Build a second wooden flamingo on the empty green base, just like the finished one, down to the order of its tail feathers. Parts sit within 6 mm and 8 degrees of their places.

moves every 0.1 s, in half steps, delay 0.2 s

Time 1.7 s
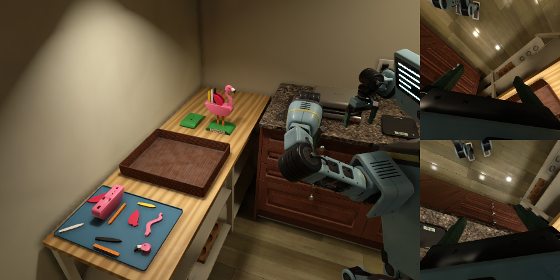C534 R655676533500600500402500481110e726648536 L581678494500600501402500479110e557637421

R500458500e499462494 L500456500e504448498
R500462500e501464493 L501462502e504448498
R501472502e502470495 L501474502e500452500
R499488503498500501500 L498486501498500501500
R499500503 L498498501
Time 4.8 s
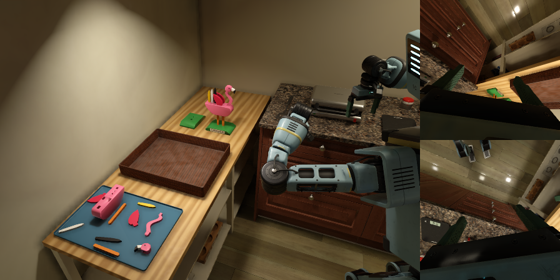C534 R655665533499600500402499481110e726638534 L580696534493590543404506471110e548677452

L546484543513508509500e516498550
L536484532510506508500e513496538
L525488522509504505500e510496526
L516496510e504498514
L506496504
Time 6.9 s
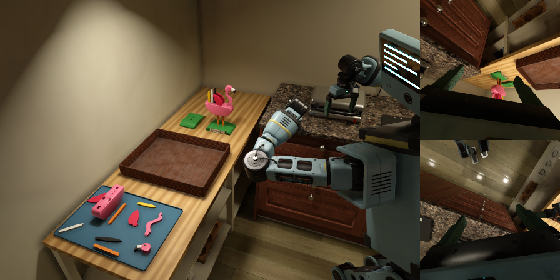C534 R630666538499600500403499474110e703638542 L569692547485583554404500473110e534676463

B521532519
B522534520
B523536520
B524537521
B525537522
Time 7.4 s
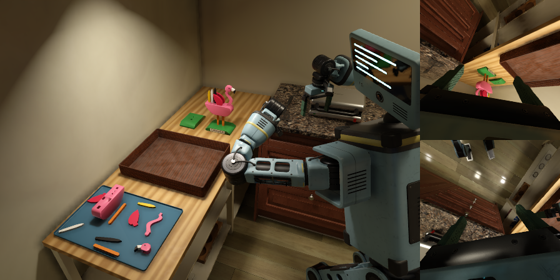C534 R604665540499600500405499468110e678638550 L542692546481583553406500466110e513676460

B525538523
B526539523
B526540523
B527541523
B527541523
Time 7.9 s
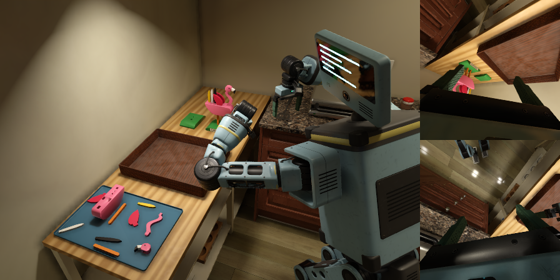C534 R572665541499600500408499460110e645638557 L510692541477583551409501458110e489676453

B527541524
B526541524
B526541524
B526540523
B526540523
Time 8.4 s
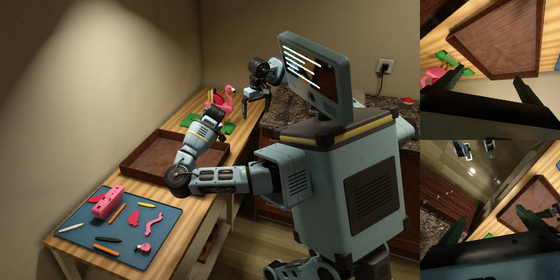C534 R538666539500600500412499452110e609638561 L476692534472583549413501450110e463676444

B526539522
B525538522
B524536521
B523535520
B522534520
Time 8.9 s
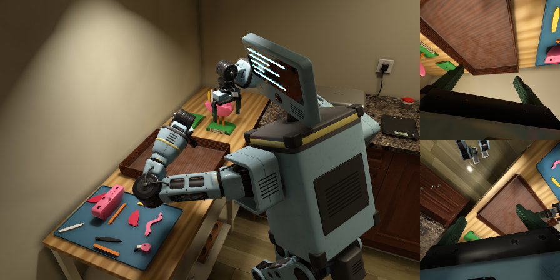C534 R503666534500600500417499444110e568638562 L441692523468583546418501443110e435676431

B521532519
B520530518
B519528516
B518526515
B516524514
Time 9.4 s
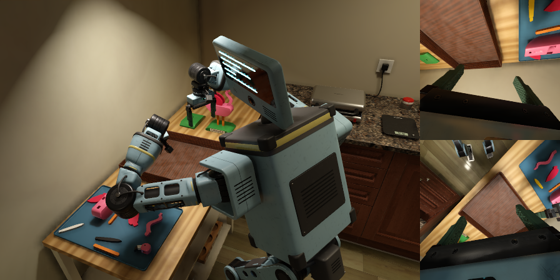C534 R477666528500600500421499438110e541638561 L417692512465583544422501437110e416676421

B514522513
B513520512
B512518510
B510515508
B508512507
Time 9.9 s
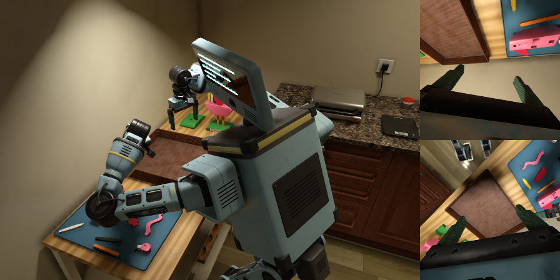C534 R462665523500600500424499435110e525638559 L402692505463583542425501434110e406676414

B506509506
B505506504
B503504502
hold
hold
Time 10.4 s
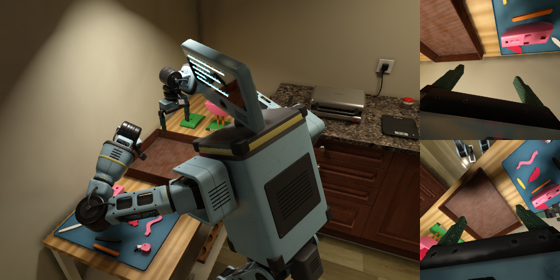C534 R454665520500600500426499433110e515638558 L394692501462583542427501432110e400676410

hold
hold
hold
L499504498499498498460
L495516489502488490460
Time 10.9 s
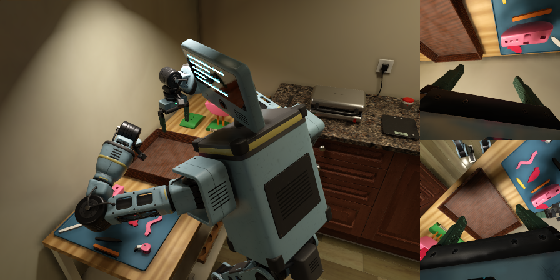C534 R454665520500600500426499433110e515638557 L394692501462583542427501432110e400676410

L488532479505476482460
L482548469506460473460
L480556461506448464460
L479558459507440462462
L479554459505436463500
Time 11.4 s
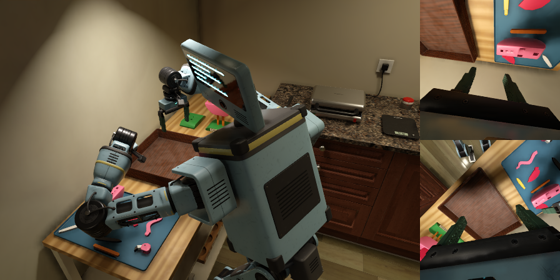C534 R454665520500600500426499433110e515638557 L391700496466587536445513418053e401678406

L482552460503432463500
L482550460501430464500
L483550462500430467500e506504484
L482550464497430469500e503502488
L484550465496428471500
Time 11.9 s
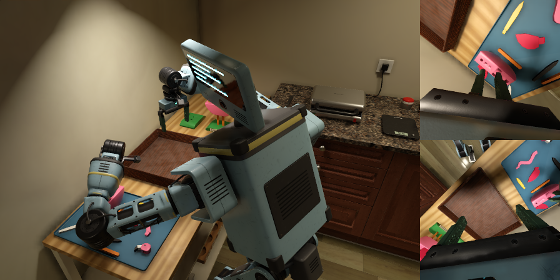C534 R454665520500600499426499433110e515638557 L386714485479595523510526404023e403682399

L485552467495428474500
L486554469491428475500
L489558472490428478500
L493560479489430481500
L495562485489438485500
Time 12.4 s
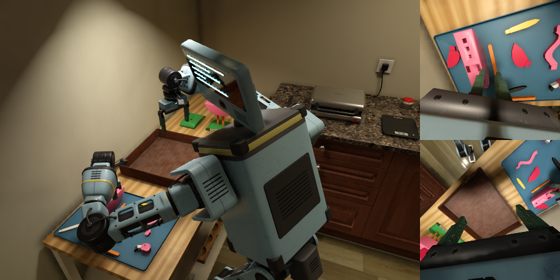C534 R454665520500600500426499433110e514638557 L383728475493599508572511432023e404684397

L497562493491460491500
L499554498497482497500
L500532500
L500510500500500500500
hold
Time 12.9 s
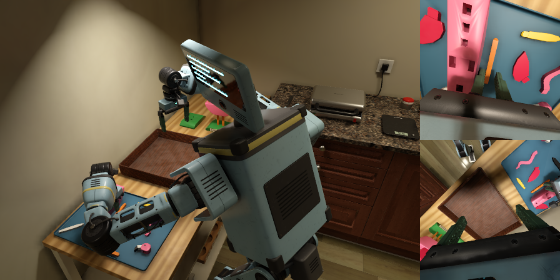C534 R454666520500600500426499433110e514638557 L382744473500600500593500464023e405690400

hold
hold
L498520501500498500496
L496538502501498502500
L498544501
L498538501
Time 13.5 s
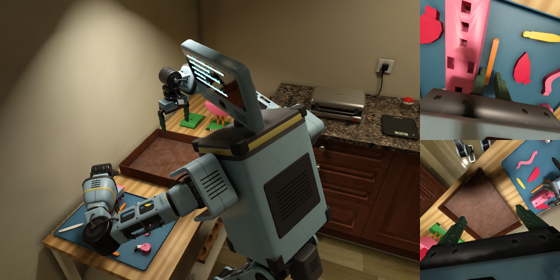C534 R454665520500600500426499433110e514638557 L382745473500600500594500465019e405691400

L500524500
hold
hold
hold
L500500500500500500482
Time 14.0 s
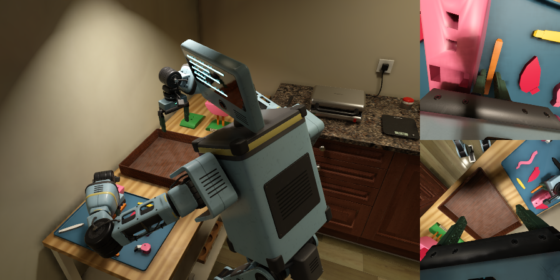C534 R454665520500600500426499433110e514638557 L381753473499600500594501465019e406694400

hold
hold
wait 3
R496504511496516500460e511486506 L500480500502500499500
R493508523491534500460e523474512 L503458503503502497500
R492510536487552499460e536462517 L512440512509504491500
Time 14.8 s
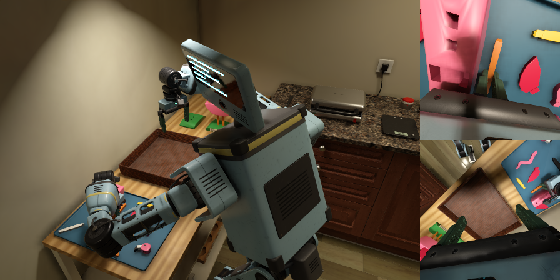C534 R453666520500600499425499434110e515637558 L381753473500600500594500465011e406693400

R491512544481566497460e534480522 L524434524517506488500
R489508544479574496460e526498523 L536428541522508486500
R489512544477574493470e517512523 L549436555523510483500e493490510
R489510544478574490500 L557440562525510482500
R489508544478574486500 L560444565526510484500
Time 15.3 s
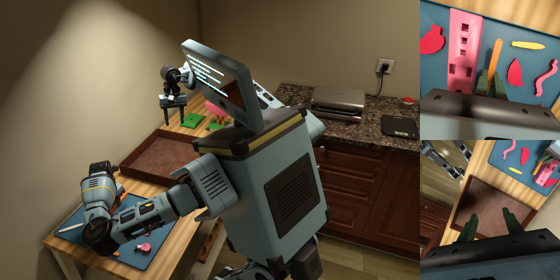C534 R451669531498599484401496485040e522634563 L387736479509599514592497460011e405689400

R490508542477574482500 L563450566524508485500
R491508539478572479500 L562452569524508485500
R490508537477572478500 L563454571524508485500
R490508535476572476500 L564454570523508487500
R491510535476570471500 L567456571523508487500
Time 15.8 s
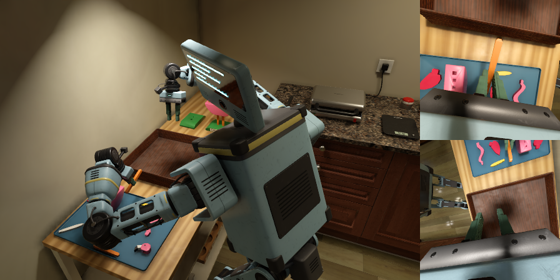C534 R448670541497594467411512545032e524637566 L402723496523592532588495453011e404691405

R492508532474570468500 L565456572523506487500
R493510527475568465500 L565456572523506487500
R491512524475568463500 L564454570522506490500
R491512519475566459500 L564454570522506490500
R491514515474564457500 L563454571520504491500e507506558
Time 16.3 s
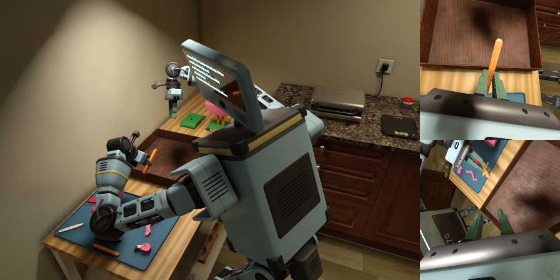C534 R446673550494585447471549582032e523643568 L421710518537578550584496445011e404697421

R494518505474560457500 L559456563518504492500
R494520496477554458500 L551458556516504493500
R494524487483538468500 L539466544511504495500
R495522480490522483500e506504508 L527474532507502497500
R498514486496510491500e509500505 L516486515
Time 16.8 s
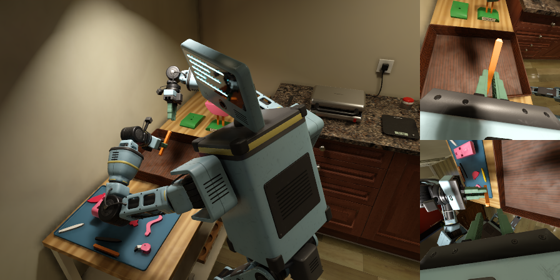C534 R444678552493574433537565567032e520649567 L436699535544566561581500441011e406699436

R499504494
R499500498500500500500
R500498500
L500500500
hold
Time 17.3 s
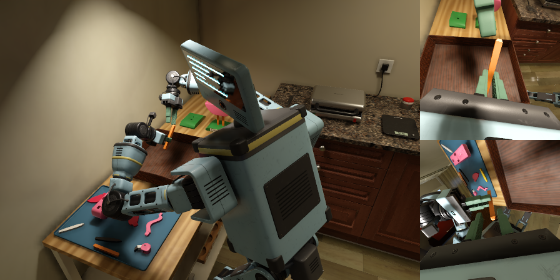C534 R443680550493572431545564562032e521649568 L439696538545565562581501441011e407699438

hold
R508506494501502502500
R516514486499504503500
R512524477
R502530471
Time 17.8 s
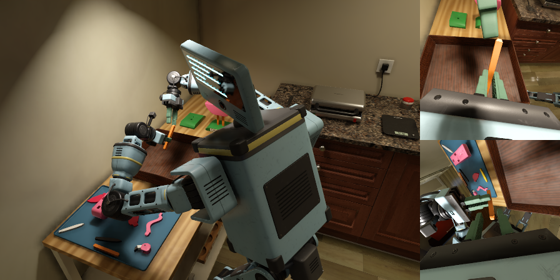C534 R444681549491572431545564562032e523649569 L438696538545565562581500441011e407699438

R496530471
R495524478
R497512488501500502500
hold
hold
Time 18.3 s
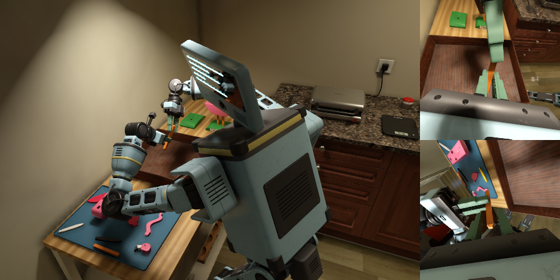C534 R445688542490572431545565561032e526651573 L439696538545565562581500441011e407699438

R500500500
R500500500500500500468
hold
hold
hold
hold
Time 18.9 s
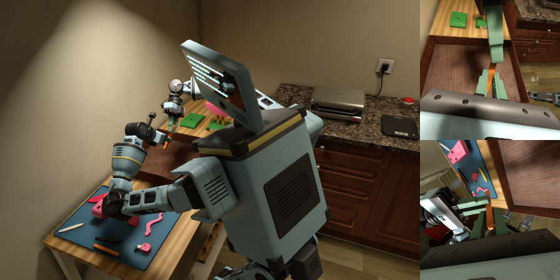C534 R445688542490572431545565561012e527651573 L439696538545565562581501441011e407699438

hold
L500500500502500499510
L500500500502500499508
hold
hold
R504506505 L494492492
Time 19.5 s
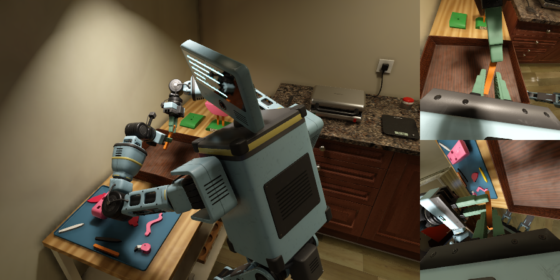C534 R445688542490572431545565561011e526651573 L439696538545564562581501441019e407699438

R511514515 L482476475498500501500
R520512526 L469470455498506510500
R534496535 L455476435497516523500
R540472535 L449490416497522532500
R541448532 L442506401496526535500
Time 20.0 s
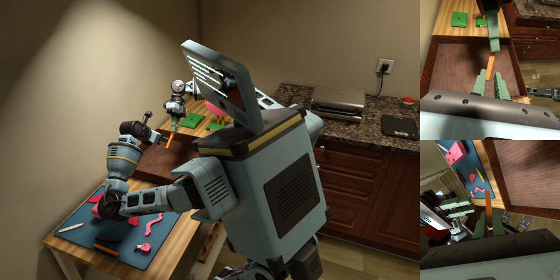C534 R448690546490572431545565561011e529652575 L434691531544567560579504438019e405696435

R538432525 L441520393495526533500
R534426522 L441526393494528531500
R532432518 L441532393493528529500e504472402
R528442518 L443536394493528529500
R524454515 L443540394493528527500
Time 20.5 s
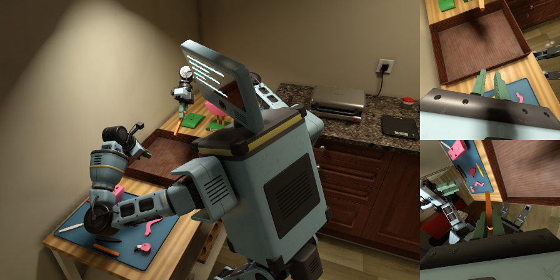C534 R459673554490572431545565561011e539645579 L417695501534582546555523419019e402688409

R519468513 L445546393492528526500
R512478508 L444546396491528524500
L444548396491530524500
L445550398489532525500
L448552399488532523500
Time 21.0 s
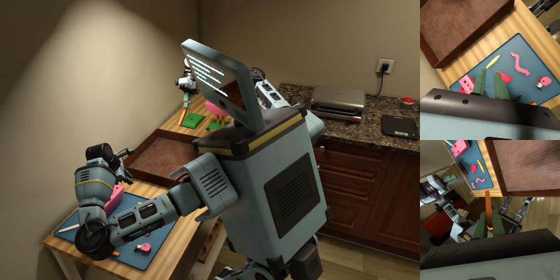C534 R463665557490572431545565561011e542641579 L404706475524591534529526408019e407680387

L448556400488532521500
L449560402488532521500
L450564404488534521500
L452568408485536520500e521458479
L456574417484536518500
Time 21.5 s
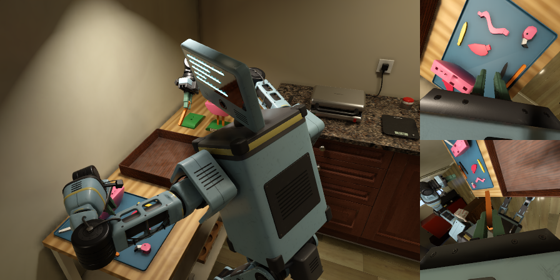C534 R463665557490572431545565561011e542641579 L391721447513598517495518402019e416660370

L462580431484536518500
L477576453485530516500
L490568478491518509500
L498548496
L500522500
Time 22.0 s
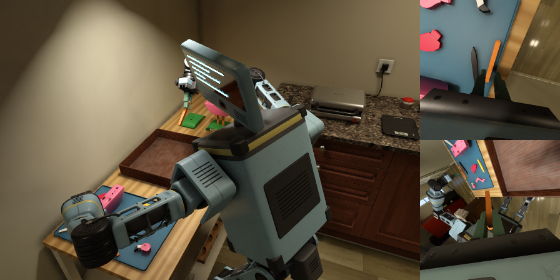C534 R463665557490572431545565561011e542641579 L381742428501600501463501407019e418657368

hold
hold
hold
hold
L495514504498500501481
L494528505
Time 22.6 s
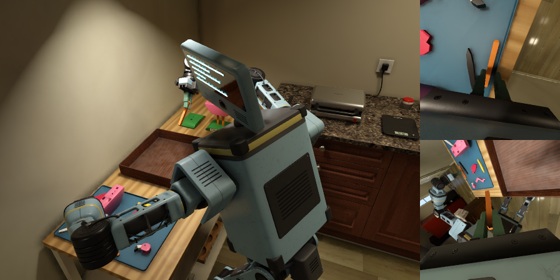C534 R463665557490572431545565561011e542641579 L381745428501600501463501407019e418658368

L495532504
L499526503
L502514505
L504508509501500502500
R498500501 L507508515
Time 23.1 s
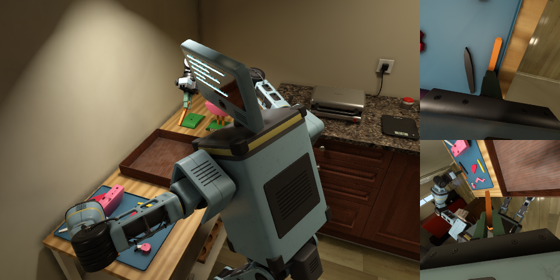C534 R463665557490572431545565561011e542641579 L380750429500600500463500407000e416663370

L507508515
L505502511
L502494505
L501476502
L499460498500500500500
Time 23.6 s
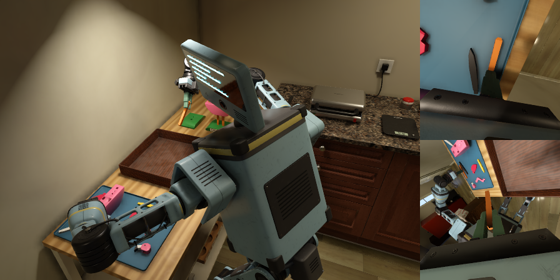C534 R463665557490572431545565561011e542641579 L381750431500600499463499407000e416665370

L501468497
hold
hold
hold
hold
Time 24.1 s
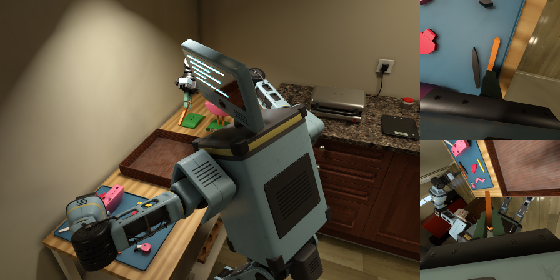C534 R463665557490572431545565561011e542641579 L382744431500600500463500407000e417661369

L500500500500500500523
hold
hold
hold
L500502500
L501518502
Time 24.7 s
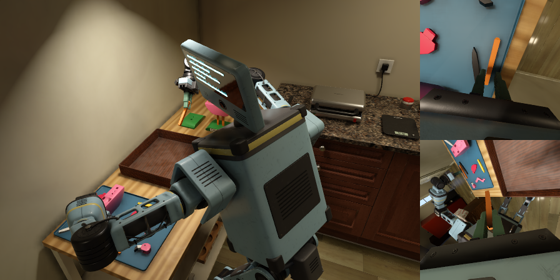C534 R463665557490572431545565561011e542641579 L381744431500600500463500407023e417661369

L499536503
L498542501
L500538500
L500522500
hold
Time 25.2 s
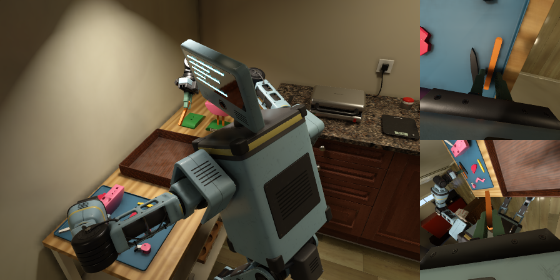C534 R463665557490572431545565561011e542641579 L381750432500600500463500407023e416665370

hold
hold
L500500500500500500477
hold
hold
hold
